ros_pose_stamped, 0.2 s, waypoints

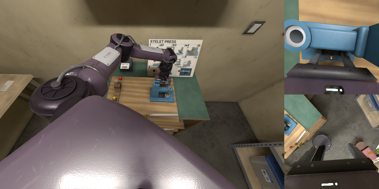R 416 -299 423, 0 0 -100, 0 -100 0, 110. L 527 200 45, -17 -13 -98, -61 79 0, 64. Base. Head 40 59. Camera 108 43 686, 39 33 -86, 64 -77 0
right_pose: {position: {x: 0.4157, y: -0.2985, z: 0.4232}, orientation: {x: -1.000, y: 0.000, z: 0.001, w: 0.001}}
right_gripper: {position: 0.1100}
left_pose: {position: {x: 0.5272, y: 0.1998, z: 0.0455}, orientation: {x: 0.321, y: -0.941, z: 0.033, w: 0.100}}
left_gripper: {position: 0.0644}
base: {forward: 0.0000, left: 0.0000, turn_left: 0.000}
head: {pan: 0.698, tilt: 1.037}

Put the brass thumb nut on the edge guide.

right_pose: {position: {x: 0.4156, y: -0.2981, z: 0.4233}, orientation: {x: -1.000, y: 0.000, z: 0.000, w: 0.000}}
left_pose: {position: {x: 0.5385, y: 0.2035, z: 0.0654}, orientation: {x: 0.321, y: -0.941, z: 0.034, w: 0.100}}
left_gripper: {position: 0.0444}
base: {forward: 0.0000, left: -0.0001, turn_left: 0.000}
